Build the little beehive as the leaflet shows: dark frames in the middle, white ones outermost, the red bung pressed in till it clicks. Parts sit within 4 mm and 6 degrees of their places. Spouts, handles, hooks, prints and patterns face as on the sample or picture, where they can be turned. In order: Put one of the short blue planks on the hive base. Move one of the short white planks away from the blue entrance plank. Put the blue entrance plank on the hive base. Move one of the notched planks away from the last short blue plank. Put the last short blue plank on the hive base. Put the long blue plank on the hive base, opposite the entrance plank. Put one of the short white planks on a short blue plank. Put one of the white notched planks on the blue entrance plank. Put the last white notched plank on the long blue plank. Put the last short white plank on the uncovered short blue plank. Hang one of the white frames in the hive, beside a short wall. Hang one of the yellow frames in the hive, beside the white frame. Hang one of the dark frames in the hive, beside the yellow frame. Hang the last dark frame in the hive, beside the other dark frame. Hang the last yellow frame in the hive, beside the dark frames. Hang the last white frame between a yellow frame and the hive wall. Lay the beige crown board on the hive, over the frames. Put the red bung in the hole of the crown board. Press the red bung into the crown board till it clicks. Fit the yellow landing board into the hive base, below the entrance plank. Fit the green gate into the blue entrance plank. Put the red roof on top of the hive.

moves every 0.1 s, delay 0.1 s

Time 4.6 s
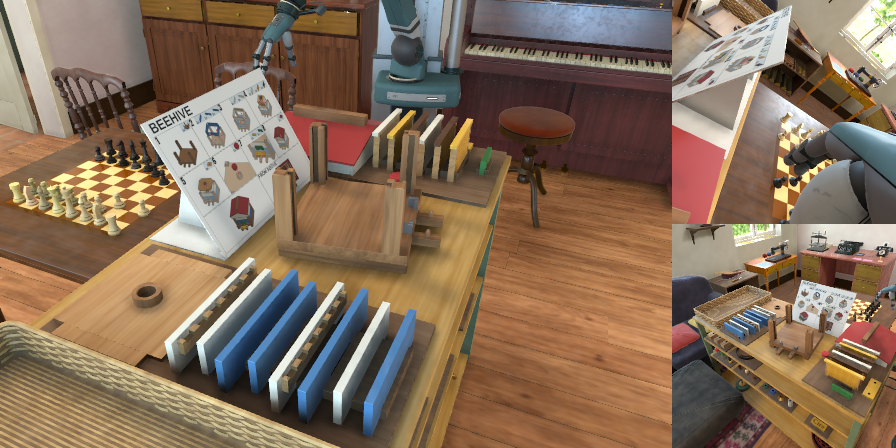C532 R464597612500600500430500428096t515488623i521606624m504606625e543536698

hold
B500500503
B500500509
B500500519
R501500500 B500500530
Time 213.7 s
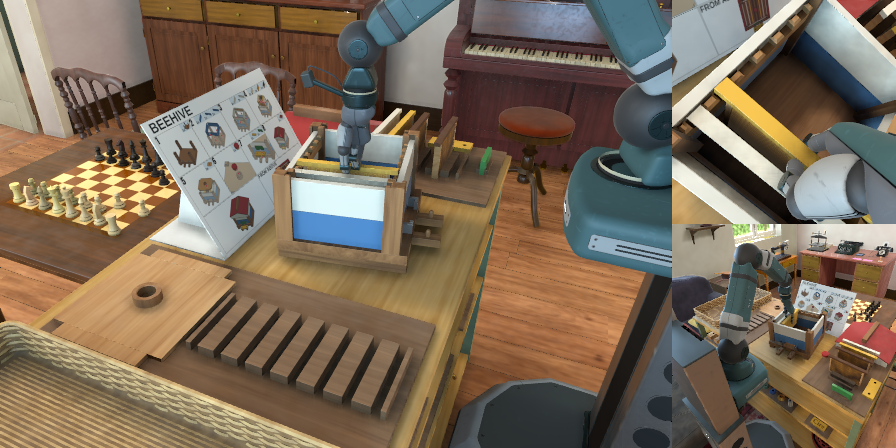C532 R508609464482580443524560576000t524575598i522619618m505540563e587503459

hold
hold
R500500500i502512492
Ri503509494
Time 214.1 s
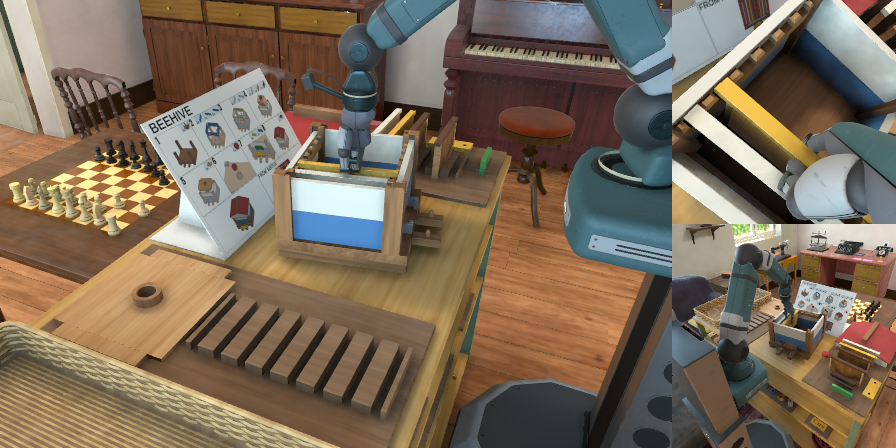C532 R508610464482580443524560576000t524575598i522619618m505540563e587503459

Ri504508494
R500500500i502508493
Rt499502497i501512489
Rt498502497i500509492
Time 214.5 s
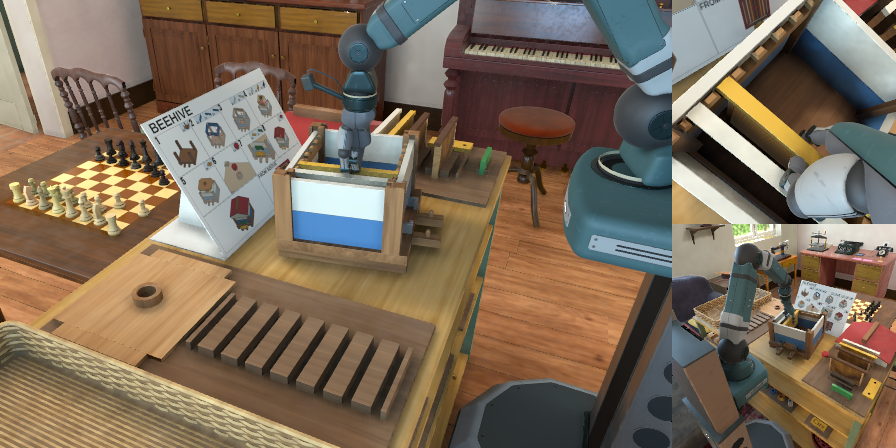C532 R508610464482580443524560576000t524577596i526630610m505540563e587503459

Ri499504496
Rt498502497
hold
Rt498502497
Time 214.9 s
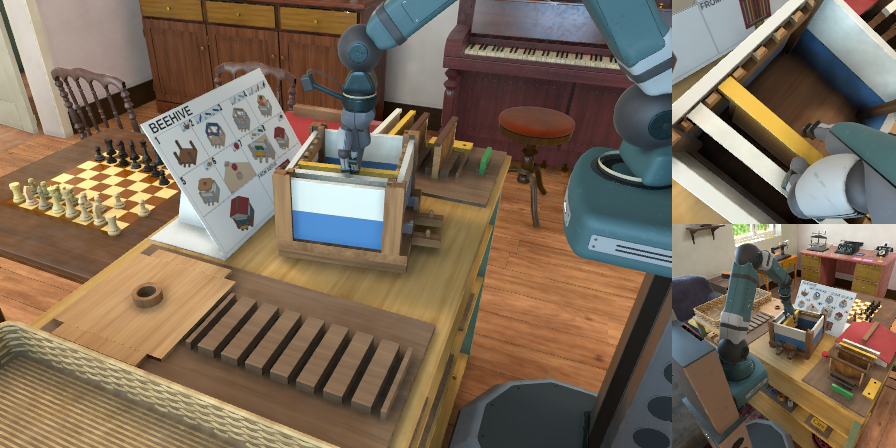C532 R508610464482580443524560576000t522578595i525639602m505540563e587503459

hold
hold
R500491500t499503498
R502481500500499500500
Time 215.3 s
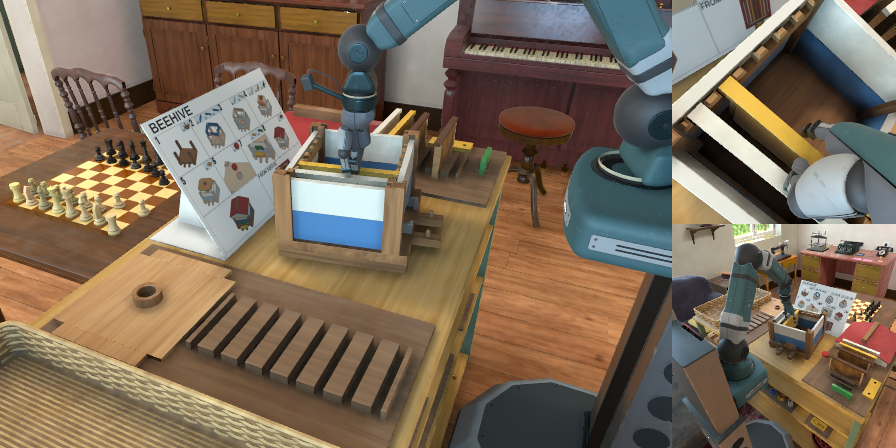C532 R508609464482580443524560576000t520578595i525639602m505540563e588502459

R510478509500495500500t499502498
R520481521500490500500
R529484532500486500500
R534486538500484500500i501501499
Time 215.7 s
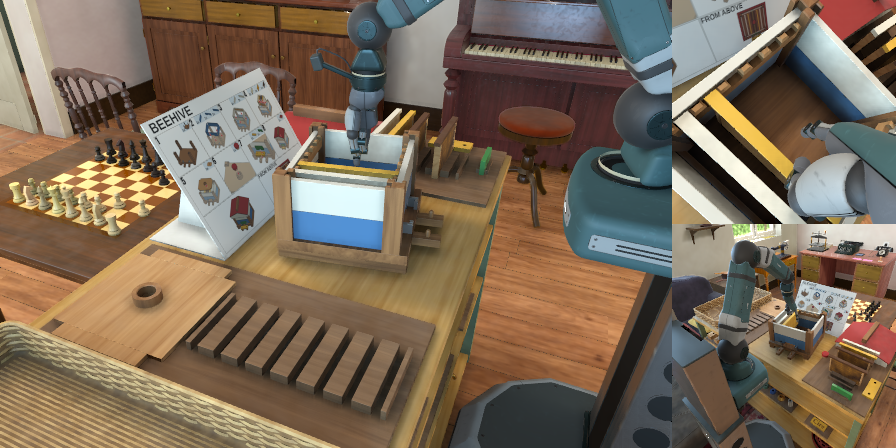C532 R516601471489580441514560579000t519579594i525639602m505540563e596498461

R536487540500483500500
R536488540500482499500
R535488540500482499500
R534490540500482500500
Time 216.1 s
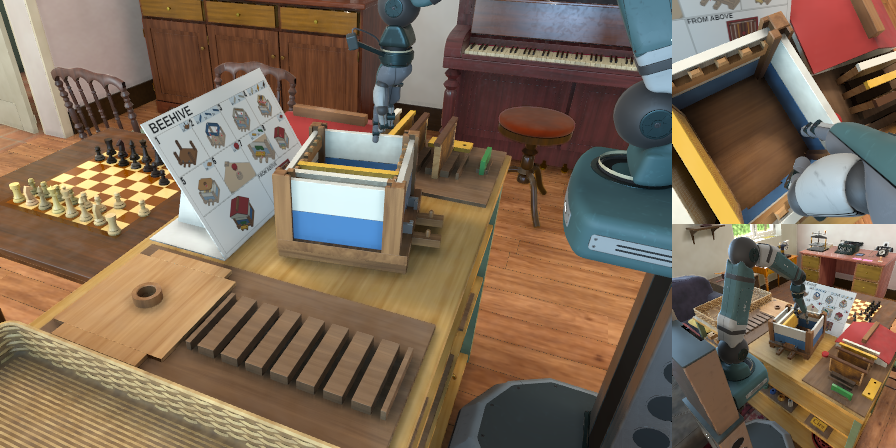C532 R532595488505580440494560580000t519579594i526640602m505540563e606494465

R535495540500482500500
R535501541500483500500
R535506542500483500500
R534510541500482500500
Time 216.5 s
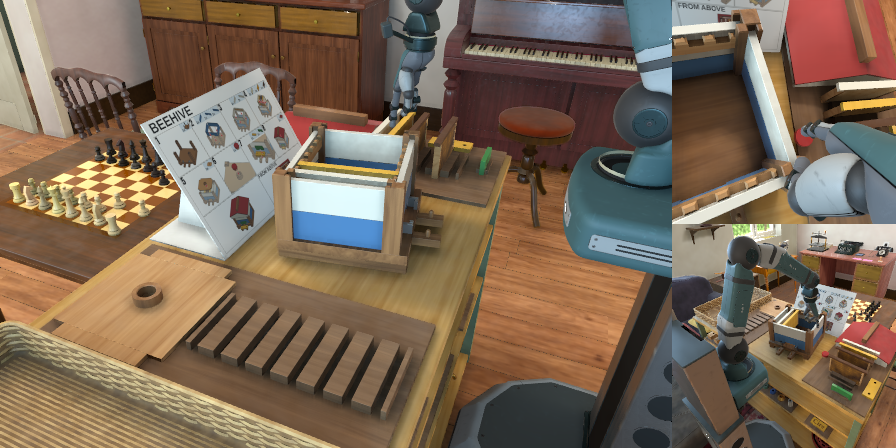C532 R547595506520580443474560575000t519579594i526640601m505540563e611493469

R534511541500482500500
R533511541500483500500
R533511541500483500500
R533511542500482500500
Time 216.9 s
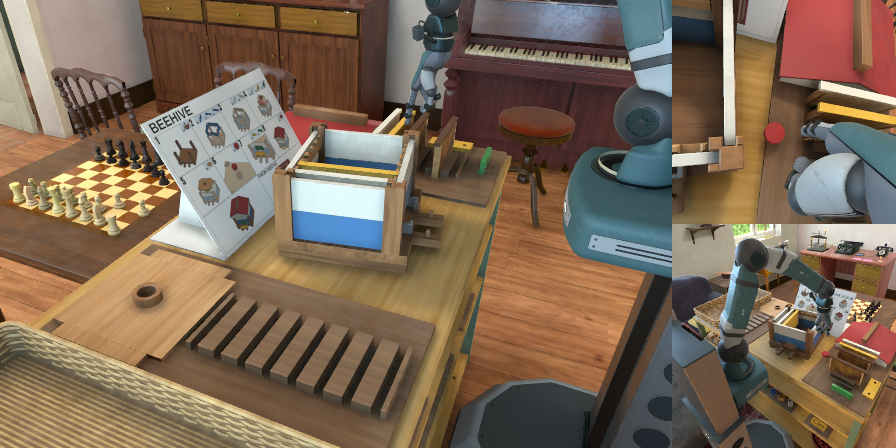C532 R563600524533580450456560566000t519579594i526640601m505540563e612495476

R533511542500482500500
R532511542500483500500
R532511542500483500500
R531511541500483500500
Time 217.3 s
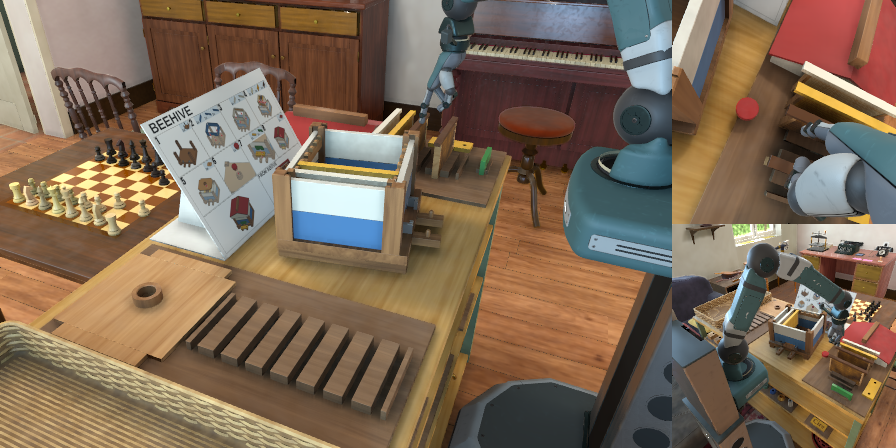C532 R577604542545580460441561553000t519579594i526640601m505540563e613499487

R529510538500484500500
R525509534500486500500
R518506525501489500500
R511504516501493500500
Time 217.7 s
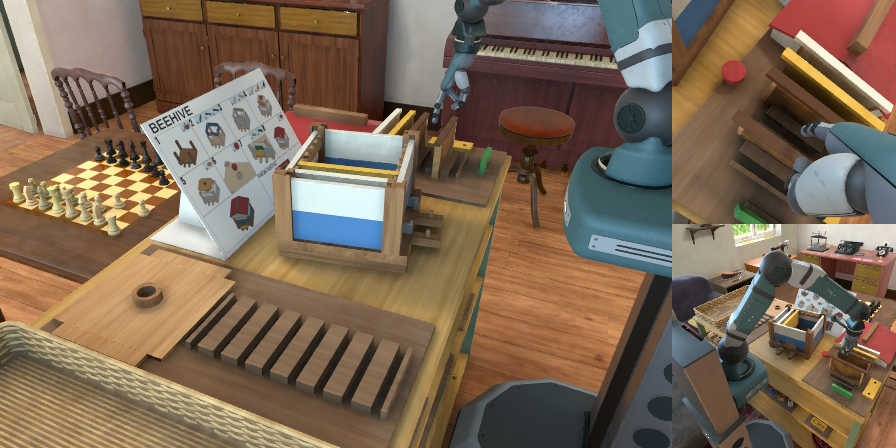C532 R588608557552580469431561540000t519579594i526640601m505540563e614503495

R505502507
R502501502500499500500
hold
hold
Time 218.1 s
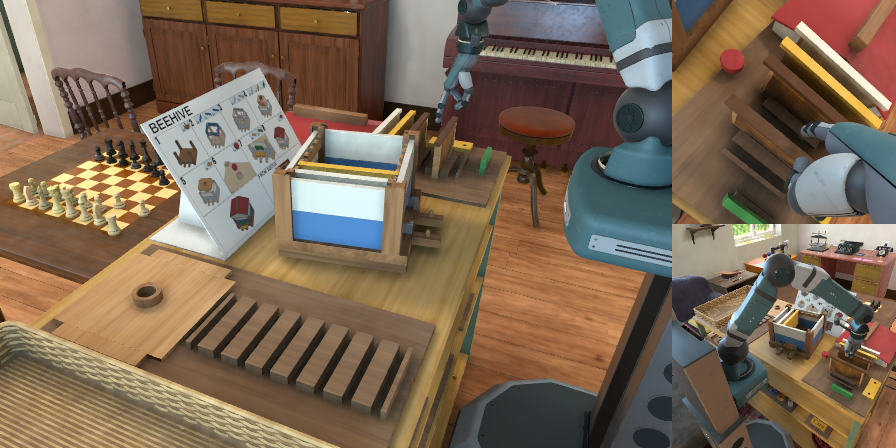C532 R590609559553580471430560538000t519579594i526640601m505540563e614504497

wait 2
Rt511499501i503470520
Rt510499501i503473519
Rt509499500i502478514
Rt504500500i500492504
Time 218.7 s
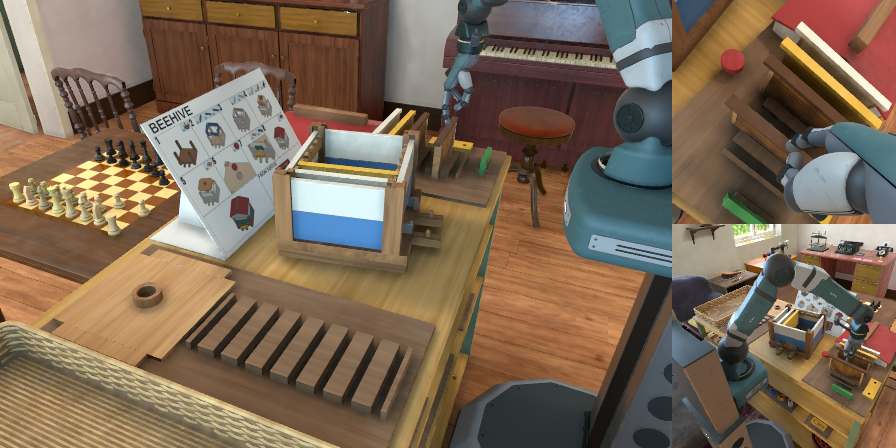C532 R590609559553580471430560538000t529578595i529614620m505540564e614504497

Rt503500500
hold
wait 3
Rt493501500i495515493
Ri496520489
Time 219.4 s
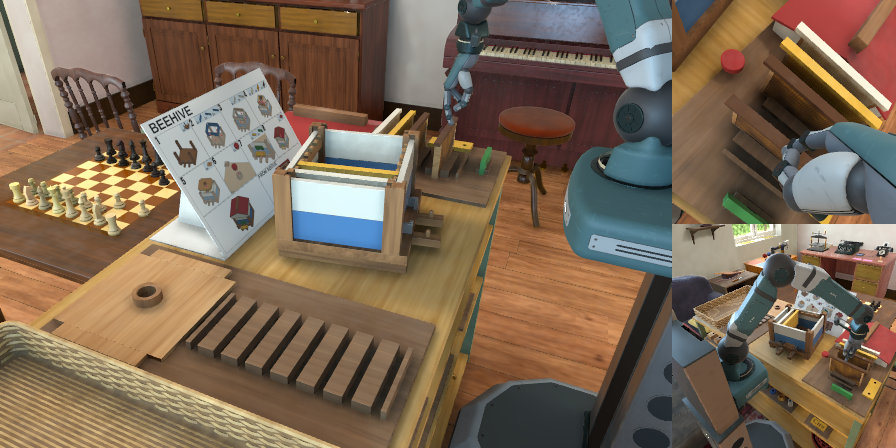C532 R590609559553580471430560538000t532578595i529611621m505540564e614504497

Ri497517490
Ri500511491
Ri501509492
Ri501508493
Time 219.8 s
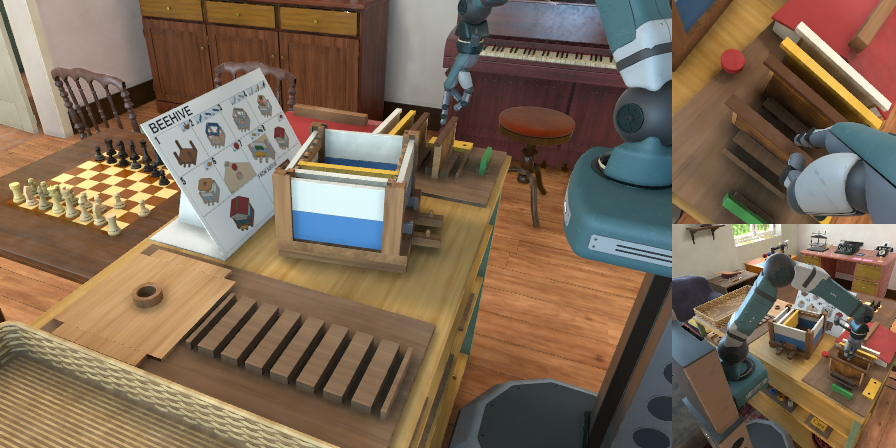C532 R590609559553580471430560538000t525579595i525631610m505540564e614504497

Ri501507493
Ri500503496
hold
Ri500503497
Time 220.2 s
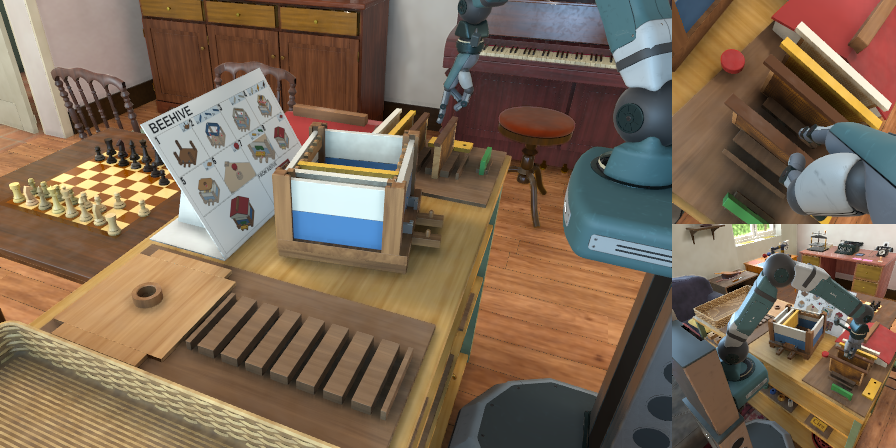C532 R590609559553580471430560538000t525579595i526636605m505540564e614504497

hold
hold
R501509500i500503497
R502518500i500502498
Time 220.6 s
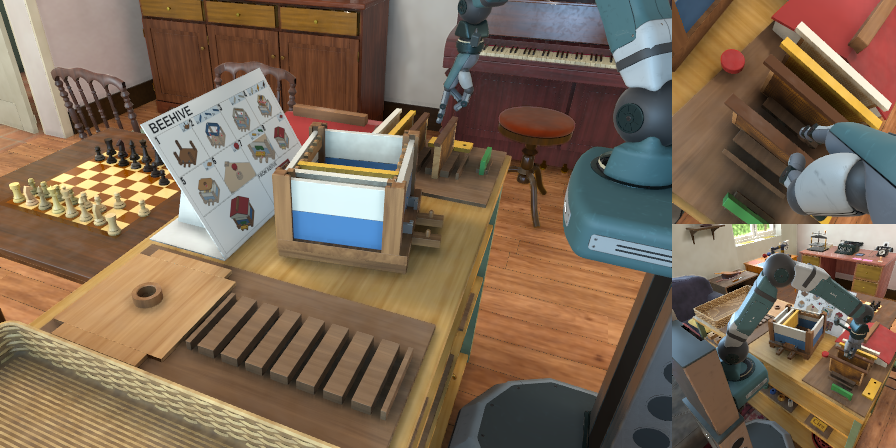C532 R590609559553580471430560538000t525579595i526638603m505540563e614504497

R501525500
R500528500
R500525500i500499500
R500520500
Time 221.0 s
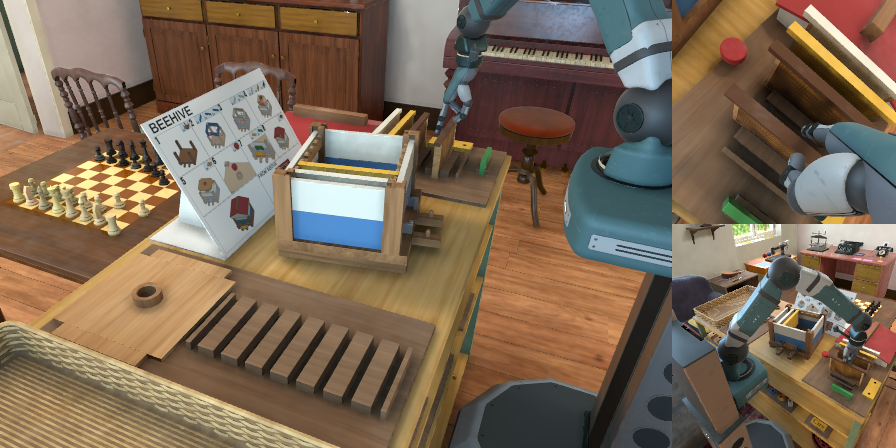C532 R590620559553580471430561538000t525579595i526640602m505540563e612508502

R499514500i500499501
R498510500
R499506500
R500502500
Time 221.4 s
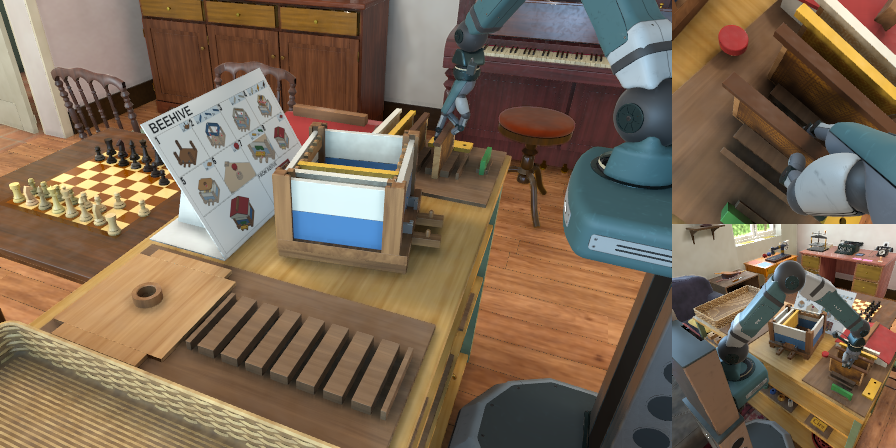C532 R590625559553580471430561538000t525579595i526639603m505540563e611510504

R500500500
hold
Ri499494505
Ri498492508
hold
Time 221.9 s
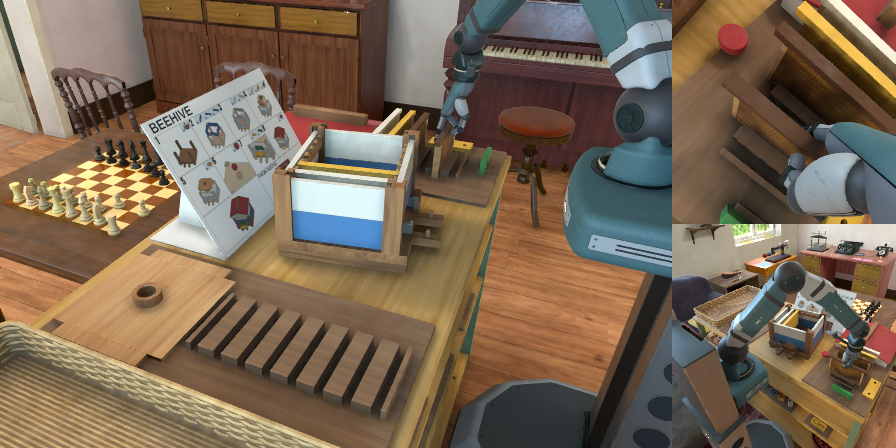C532 R590626559553580471430560538000t525579595i525635606m505540563e611510504

Ri499494505
Ri499492506
Rt499500499i499492506
Rt499500499i499493505
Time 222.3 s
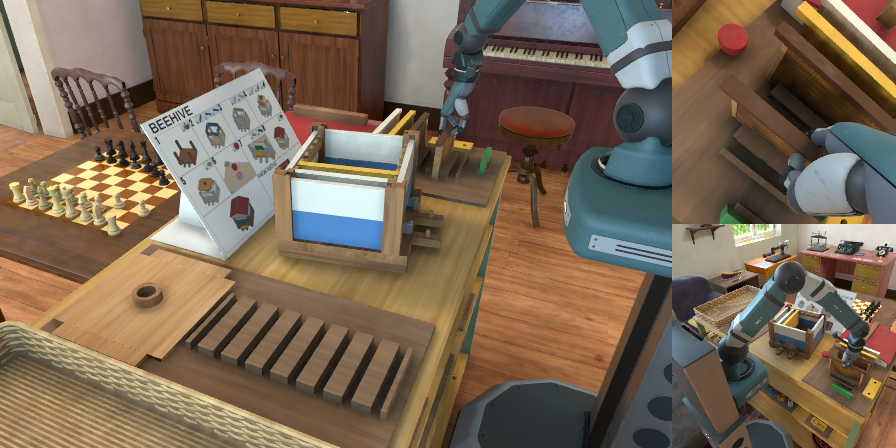C532 R590626559553580471430560538000t525579595i524628612m505540563e611510504

Ri499490506
Ri499490506
hold
Rt500503497
Rm500500501
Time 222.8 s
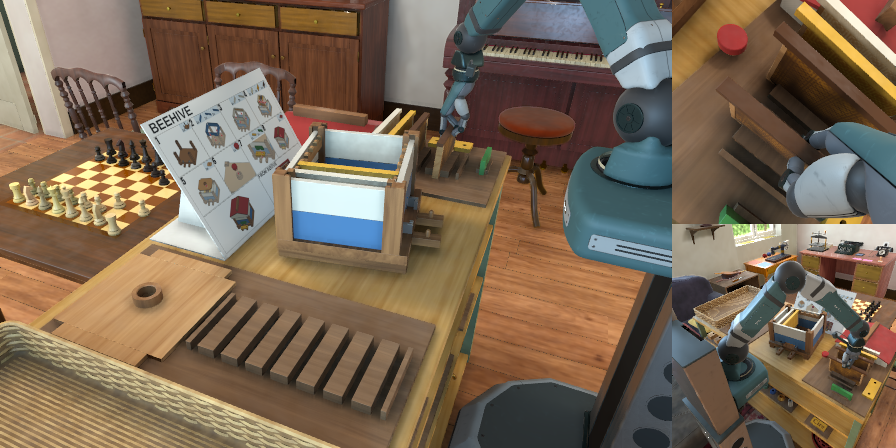C532 R590626559553580472430560538000t524577597i523625614m505540564e611510504

hold
Ri500493504
Ri499489506
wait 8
R497496501
R493490503
R493480503
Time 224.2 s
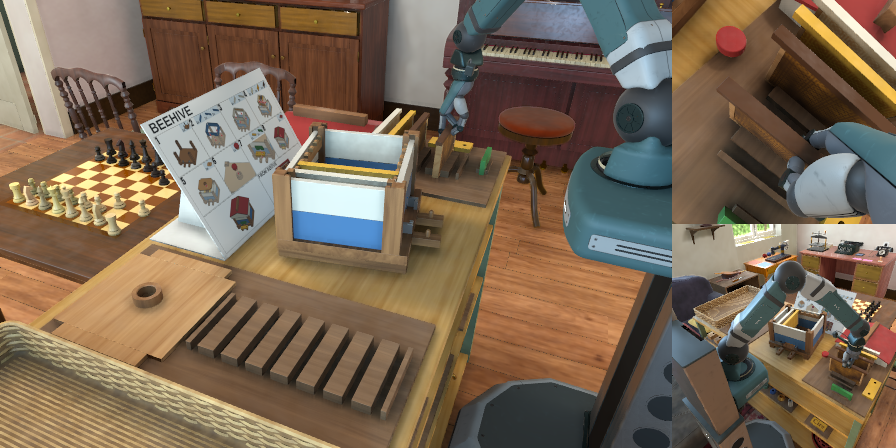C532 R588624560553580471430560538000t524577597i523623616m505540564e611510504

R495470502
R497460501t500503496
R497454500t500504495
R492454493500503500500i500496502
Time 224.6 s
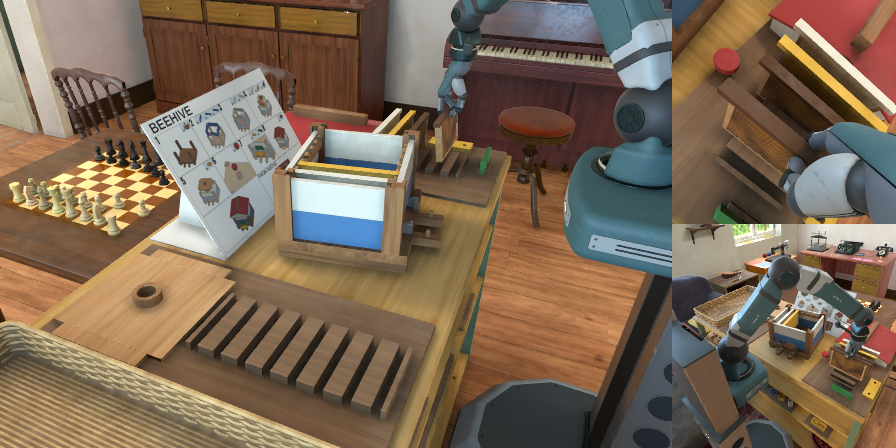C532 R586608560553580471430560538000t524577597i522619618m505540564e613505498

R486457484500508500500
R480462474500512500500
R476467468500515500500
R473470465499516500500
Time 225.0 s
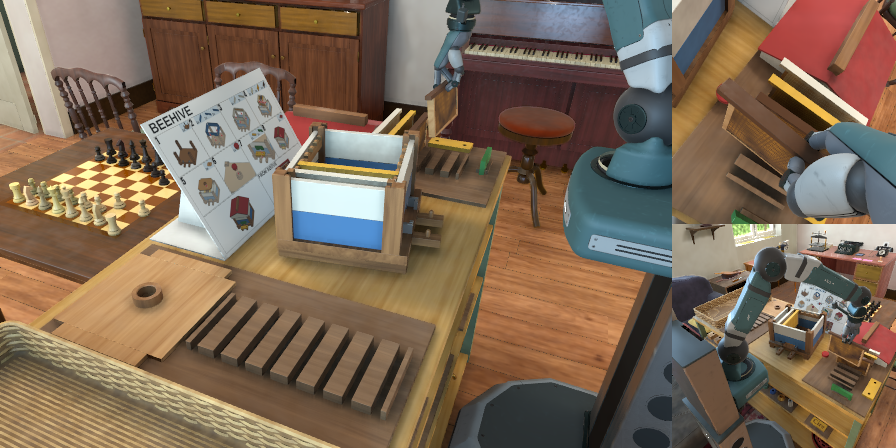C532 R578592550548580464436560549000t524577597i522618618m505540564e614498487

R473471464499516500500
R472471465500516500500
R472472464500517500500
R470477463500518500500
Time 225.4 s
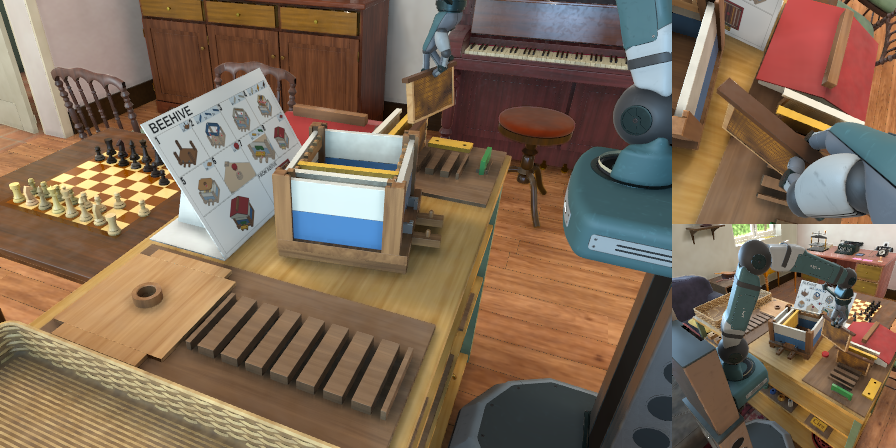C532 R566579534538580453450560562000t524577597i522618618m505540564e615494476

R468484461500518500500
R467491460499518500500
R466496460500519500500
R466499460500519500500
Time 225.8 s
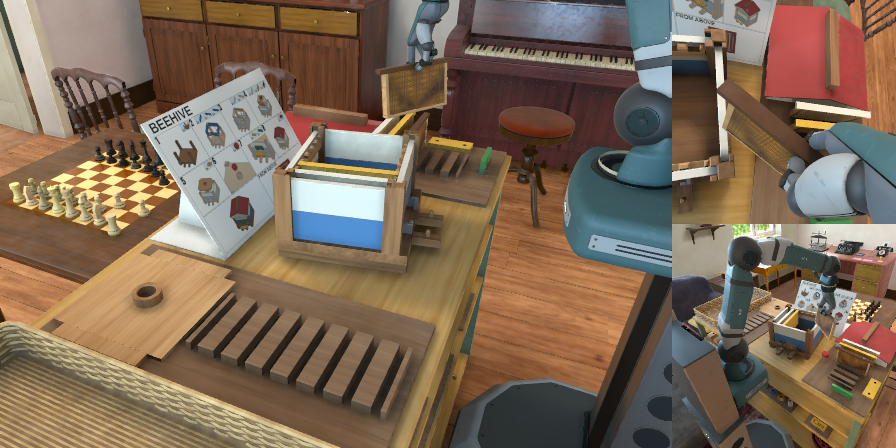C532 R551575517524580445468560573000t524577597i522618618m505540564e615492469

R466500460500520500500
R465500461500520500500
R465499461500519500500
R465500461500519500500
